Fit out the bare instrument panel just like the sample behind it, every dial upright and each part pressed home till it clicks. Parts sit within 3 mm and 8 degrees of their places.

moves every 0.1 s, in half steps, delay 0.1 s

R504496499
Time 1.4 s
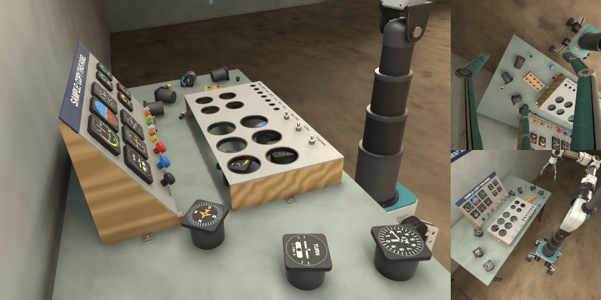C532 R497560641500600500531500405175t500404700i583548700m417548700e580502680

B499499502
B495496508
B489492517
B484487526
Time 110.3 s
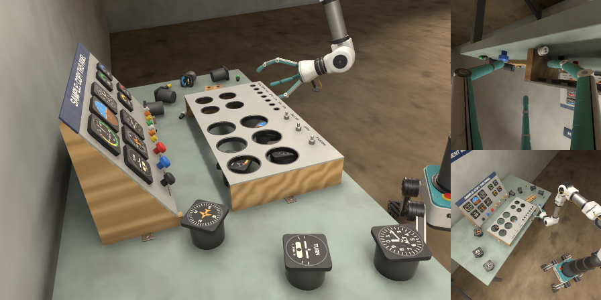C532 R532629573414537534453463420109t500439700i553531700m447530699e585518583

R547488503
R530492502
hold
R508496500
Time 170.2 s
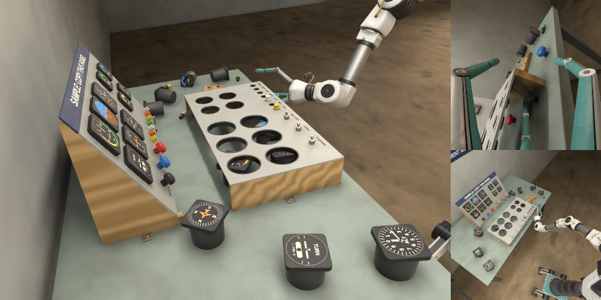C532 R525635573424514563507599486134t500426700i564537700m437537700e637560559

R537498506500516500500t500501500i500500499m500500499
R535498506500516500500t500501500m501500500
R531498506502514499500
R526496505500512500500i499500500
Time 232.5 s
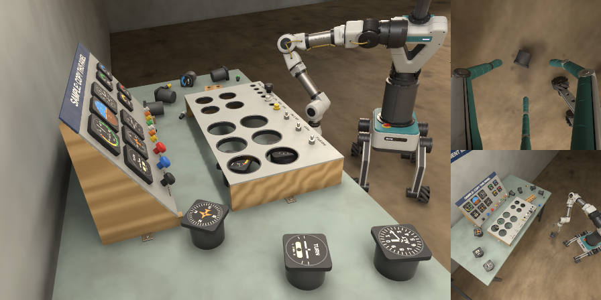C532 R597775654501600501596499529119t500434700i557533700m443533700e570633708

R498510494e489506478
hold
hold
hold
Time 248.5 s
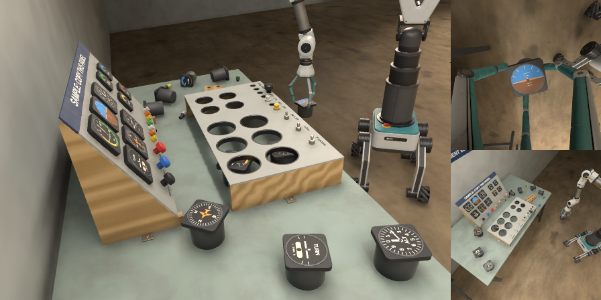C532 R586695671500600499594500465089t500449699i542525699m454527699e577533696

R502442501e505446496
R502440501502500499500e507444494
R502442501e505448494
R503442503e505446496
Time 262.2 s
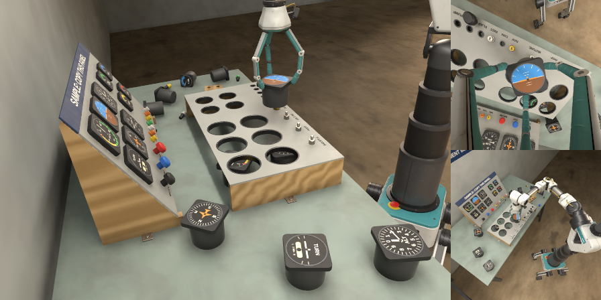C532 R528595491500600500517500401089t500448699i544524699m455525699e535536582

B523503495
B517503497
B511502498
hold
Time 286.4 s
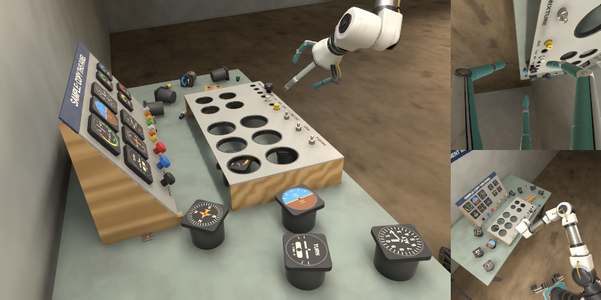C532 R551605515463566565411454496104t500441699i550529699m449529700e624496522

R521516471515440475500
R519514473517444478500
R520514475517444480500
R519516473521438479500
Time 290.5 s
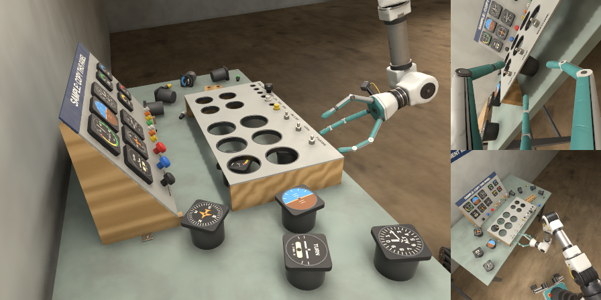C532 R565629471408529473528596508104t500441699i550529699m449529700e612521506

hold
R479498492
R455496482
R436496475
R430496475
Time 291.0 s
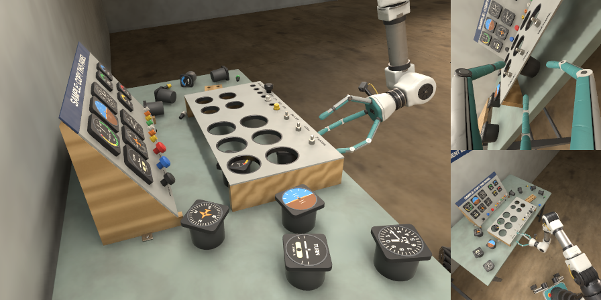C532 R560629470408529473528596508104t500441699i550529699m449529700e612520505

R431496477
R429496479
R432496480
R432496480
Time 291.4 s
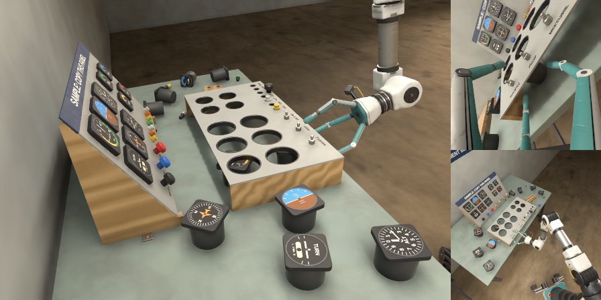C532 R549629466408529473528596508104t500441699i550529699m449529700e612520505

R434496480
R436496481t500503500i498498500m502499500
R454496484t500509500i493496500m507496500
R474498491t500512500i489494500m510494500
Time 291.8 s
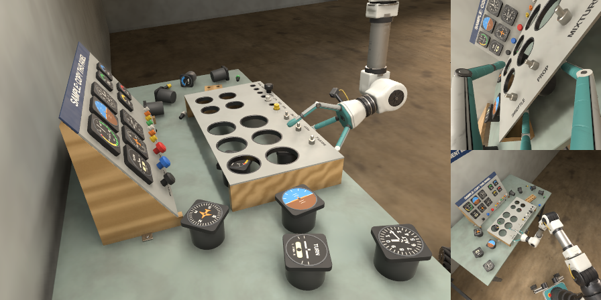C532 R537629463408529473528596508101t500443699i549528699m450529700e612521505

R491498497t500505500i495498500m509495500
R502496499t500504500m499501500
R519496507t500506499i491495499m509495499
R539496512t500516498i478487497m522488497
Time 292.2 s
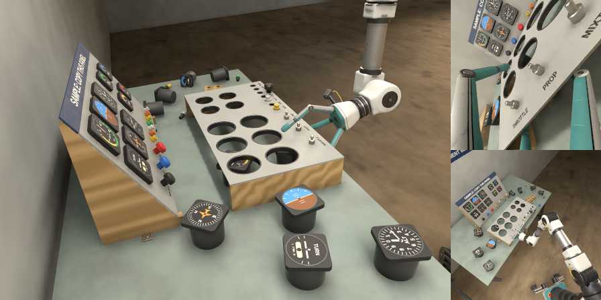C532 R535629462408529473528596508087t500453699i544525699m454526700e612521505

R555498517t500524496i466481493m534481493
R561496517t500494501i497501500m505500500
R564492519
R568492518i497505500m506504500
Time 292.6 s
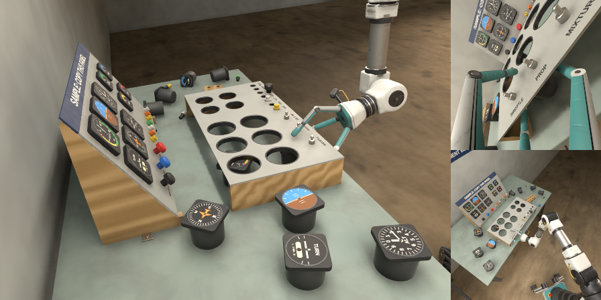C532 R543630464408529473528596508075t500463698i542520700m457521700e612520505

R566496518i496503500
R559498518t500503500i497500500m501501500
R546498514t500509500i494495500m497500500
Rt500512500i490492500
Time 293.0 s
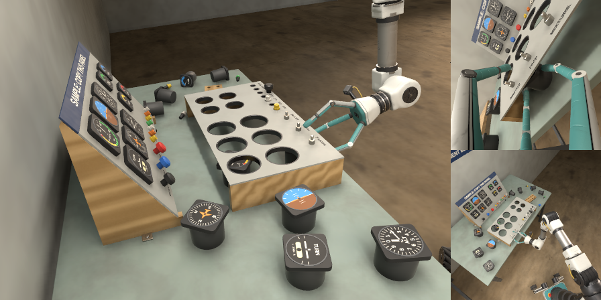C532 R553629467408529473528596508075t500457699i537523700m462524700e612520505

Rt500502500i496497500m506495500
R506498500t500510498i486492497m521488497
Rt500503500i497498500m503498500
Rm500500501
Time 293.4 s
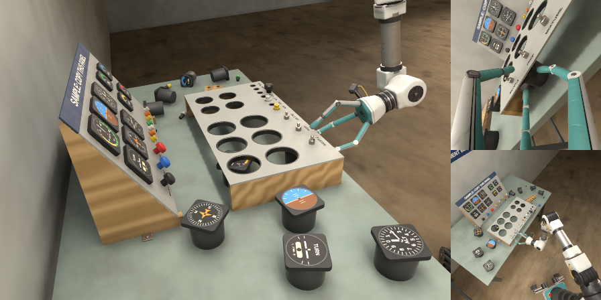C532 R555629468408529473528596508047t500469698i524514698m473515698e612520505

Rt500499501i502501501m501499501
Rt500499500i502501500m504498500
hold
hold
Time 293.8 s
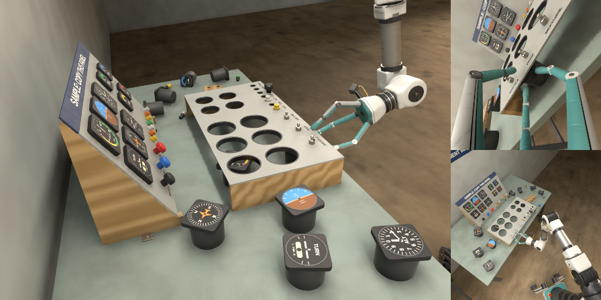C532 R555629468408529473528596508051t500468699i527516699m472516700e612520505

Rt500495500i505503500m495503500
Rt500489500i510505500m490505500
Rt500485500i513507500m487507500
Rt500484500i514508500m486508500
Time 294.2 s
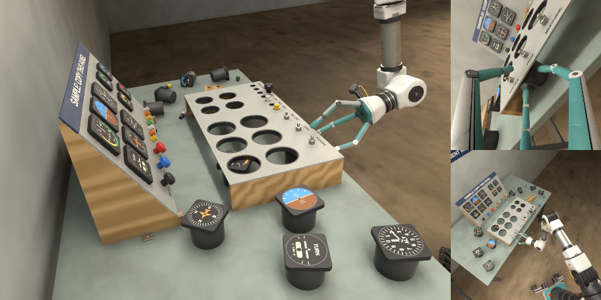C532 R555629468408529473528596508073t500456699i537521699m463521700e612520505

Rt500485500i514508500m486508500
hold
hold
Ri501501500
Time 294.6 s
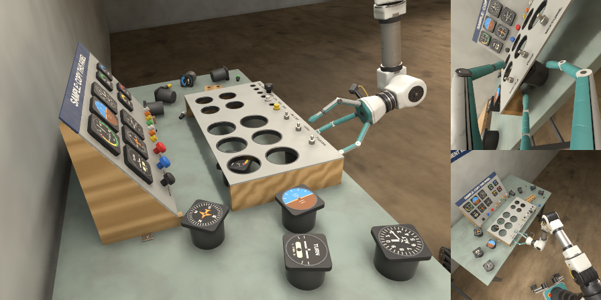C532 R555629468408529473528596508104t500441699i551529699m449529700e612520505

R512496505
R530496510
R546496514
R552498514
R545498512
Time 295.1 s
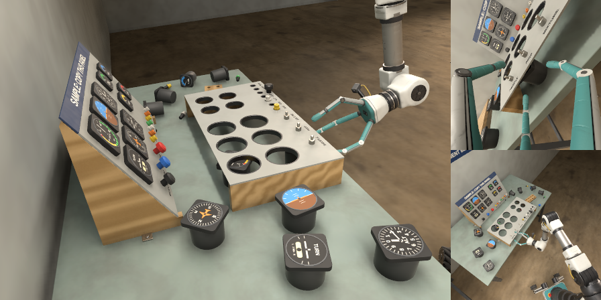C532 R560629469408529473528596508104t500441699i551529699m449529700e612520505

R534498509
hold
R511498503
hold
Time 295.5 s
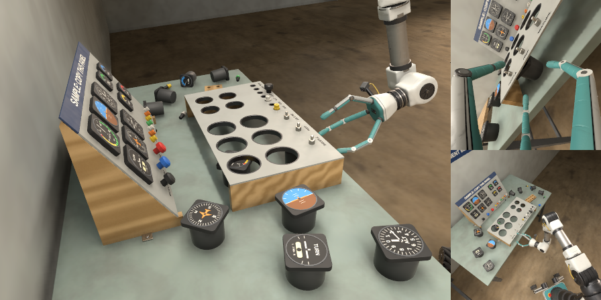C532 R564629471408529473528596508104t500441699i551529699m449529700e612521505

hold
hold
hold
R516498504
R523496506
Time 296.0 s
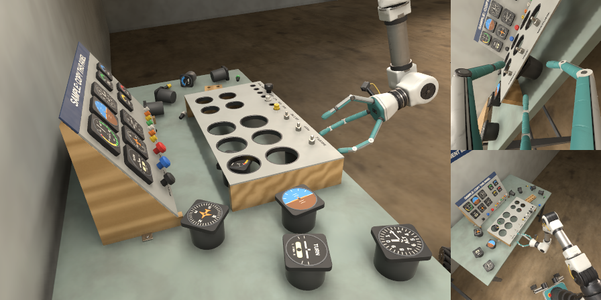C532 R565629471408529473528596508104t500441699i551529699m449529700e612521505

R514498504
R496496499
R486498496
hold
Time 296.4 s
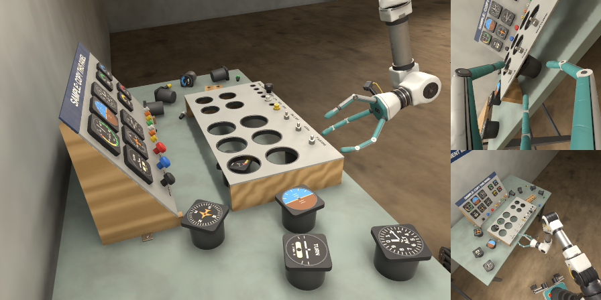C532 R566629471408529473528596508104t500441699i551529699m449529700e612521505

hold
hold
hold
R477496492
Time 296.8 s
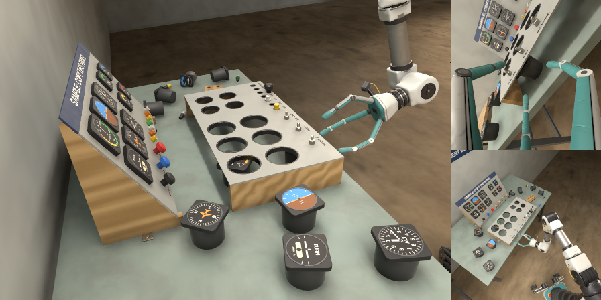C532 R565629471408529473528596508104t500441699i551529699m449529700e612521505

R454496484
R434496480
R429496479
R429496479
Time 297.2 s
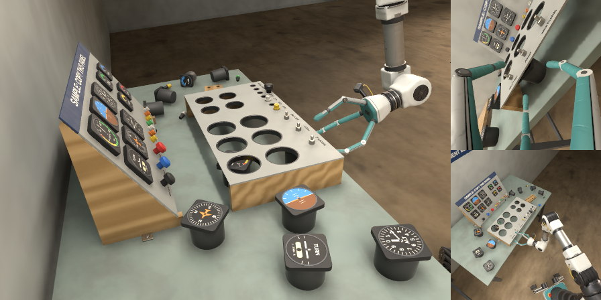C532 R556629468408529473528596508104t500441699i551529699m449529700e612520505

R431496479
R433496478
R436496481t500503500i497498500m502499500
R454496486t500509500i493496500m507496500
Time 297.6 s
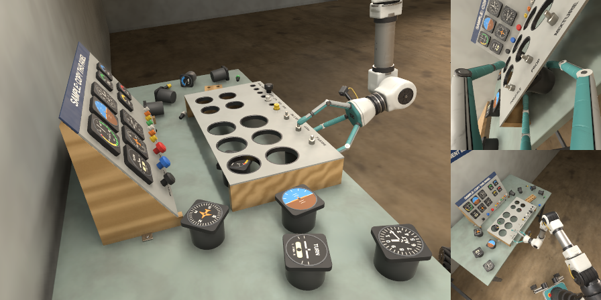C532 R545629465408529473528596508103t500442699i550529699m449529700e612520505

R472496491t500513500i489494500m510494500
Rt500502500i498499500m502499500
R502496499t500505499i491495499m509495499
R518496505t500515498i479488497m522488497
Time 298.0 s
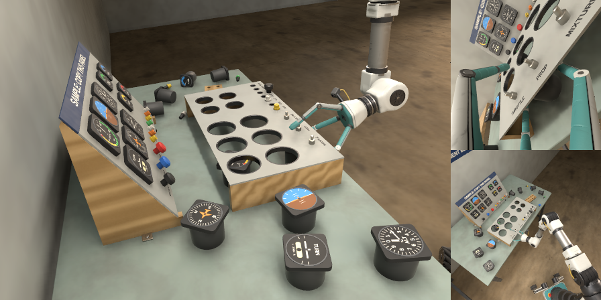C532 R541629464408529473528596508087t500451699i543525699m455525700e612520505

R536498510t500526496i466481493m535481493
R552496514
R559494516t500487502i497504500m505503500
R559494518t500479504i497506500m504505500
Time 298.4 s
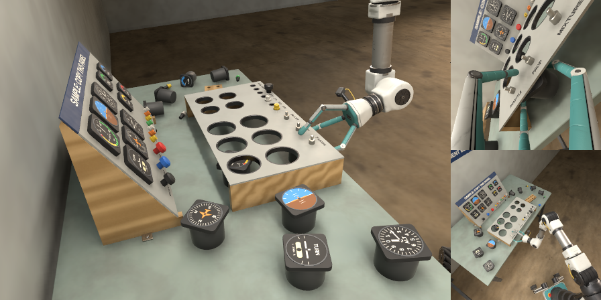C532 R547630465408529473528596508069t500470697i542518699m457518699e612520505

R557494517t500495503i496506500m504505500
R543496512t500514499i486495499m513495499
R529498508t500524496i474487496m526487496
Rt500527493i462479491m538479491
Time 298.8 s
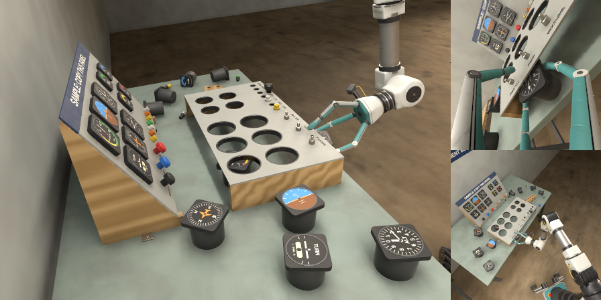C532 R555630468408529473528596508068t500474697i542522700m457522700e612520505

Rt500520493i459479489m541479489
Rt500510497
Rt500506498i459491490m540490490
Rt500503499i461493491m539493491
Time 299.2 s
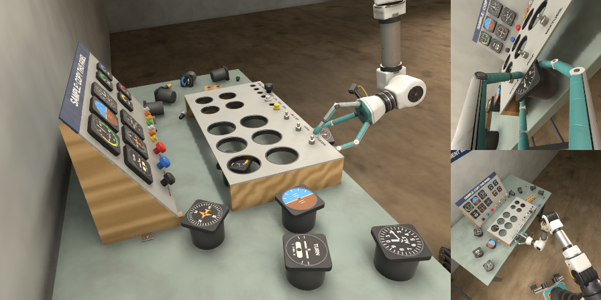C532 R555629468408529473528596508054t500487694i542513699m458513699e612520505

Rt500502499i463494492m537494492
Rt500502500i463495493m536495493
Rt500503499i462494492m537494492
Rt500506498i459492491m540492491
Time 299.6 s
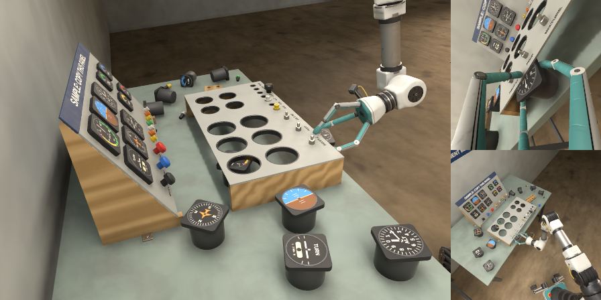C532 R555630468408529473528596508056t500485694i542515699m458515699e612520505

Rt500506498
Rm541491491
Ri458492490m541492491
R511496503t500504499i459493490
R527498507m540493491
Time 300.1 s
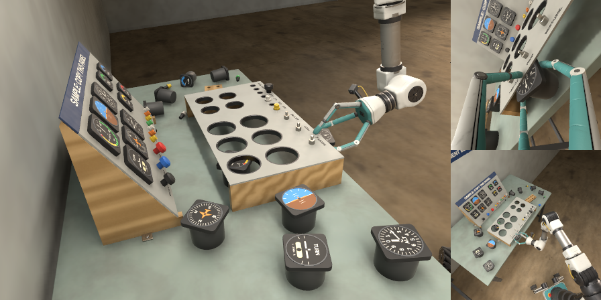C532 R555629468408529473528596508056t500486694i542514699m458515699e612520505

R543498512i459493491
R557500517t500504499i459494491
R564498519t500504499i463488492m537488492
R566496518t500499500i465489492m535489493
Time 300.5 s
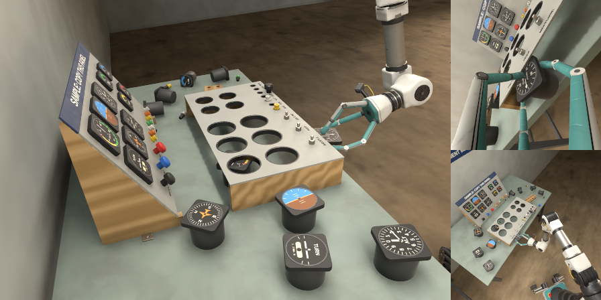C532 R563630470408529473528596508053t500490693i542514699m458515699e612521505

R572486510t500497501i467491493m532491494
R577468494t500494502i472495495m527494495
R581448470t500494502i474496496m525495496
R583436442t500498501i472494495m528494496
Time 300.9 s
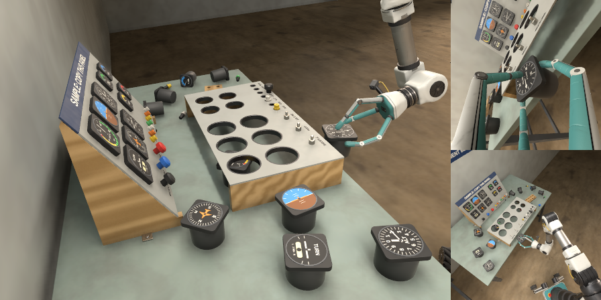C532 R574627470408529473528596508057t500484695i542514699m457515699e612521505

R573442422t500505498i466490492m534490493
R550460414t500509497i461488491m539487491
R527478407t500506498i462488491m538487491
R508488393t500501500i465490492m536489492
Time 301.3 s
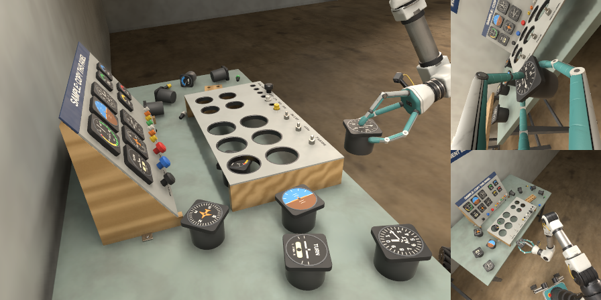C532 R584620457408529473528596508052t500491693i542513699m457514699e612522505

R502492385t500496501i469493494m532492494
R501494389500498500500t500494502i472495495m528494495
R496496395t500493502i474496496m526495496
R488500395t500497501i473495495m528494495
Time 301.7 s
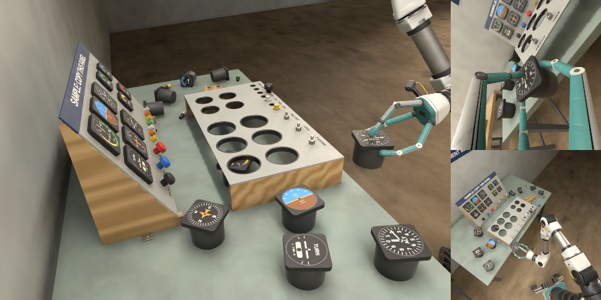C532 R583619439408529473528596509057t500484695i542514699m457515699e612530503

R470510392t500504499i467492494m533491494
R444520387t500509497i462488491m538488491e499554469
R430532396i461488491m539487491
R429540415t500501499i464490492m536489492
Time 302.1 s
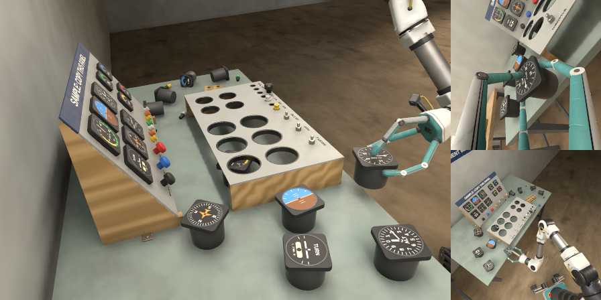C532 R576623422408529473528596509052t500491693i542513699m457514699e612539499

R446544443t500496502i468493494m532492494
R471542471t500494502i472495495m529495495
R488532489t500498501i484497498m516497498
R499518498t500503499i498499500m502499500
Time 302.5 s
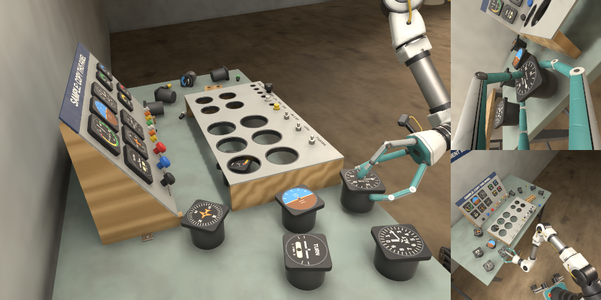C532 R568630414408529473528596509056t500486694i542514699m457515699e613547495

Ri501500500m499499500
Rt500501499m499499500
Rt500498500i501500500m499501500
Rt500497500i501501500m498501500
Rt500484503i504507500m495507500
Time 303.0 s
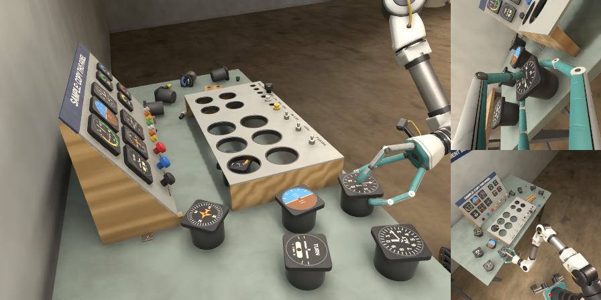C532 R568631414408529473528596509058t500488693i545514699m455515699e613547495

Rt500470505i507512500m492512500
Rt500466504i510514500m490514500
Rt500473502i510511500m489512500
Rt500485501i505506500m494506500
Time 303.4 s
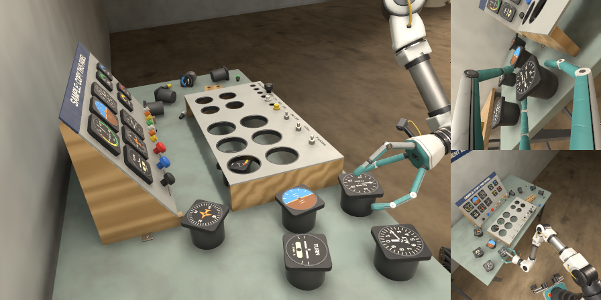C532 R569632414408529473528596509101t500452699i554528700m445529699e613547495

Rt500493501i501502500m499502500
Ri498500500m503500500
Ri497499500m504499500
R504496501i496498500m504498500
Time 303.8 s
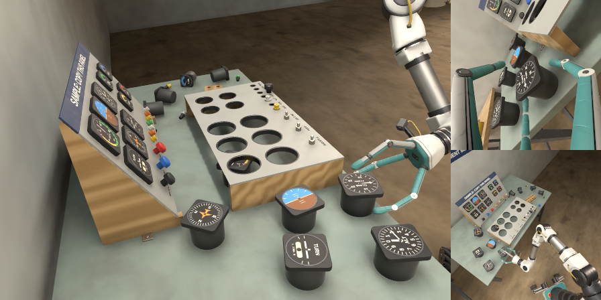C532 R569632414408529473528596509112t500441700i555532700m444533699e613547495

R507496502i496498500m504498500
R521496506m504498500
R553494516
R580494522
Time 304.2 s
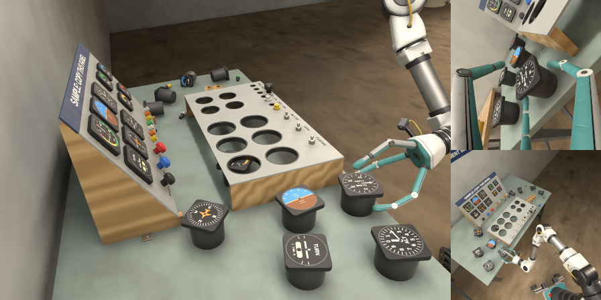C532 R571631415408530473528596509106t500441700i552530700m448530699e613548495

R593492527
R582492524
R557494517
R532496509
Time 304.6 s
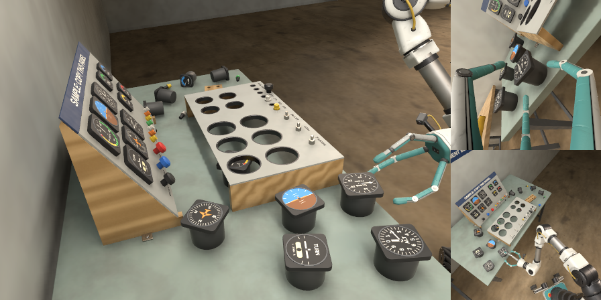C532 R584631418409530472528596509106t500441700i552530700m448530699e614550495

hold
hold
R505496503
hold
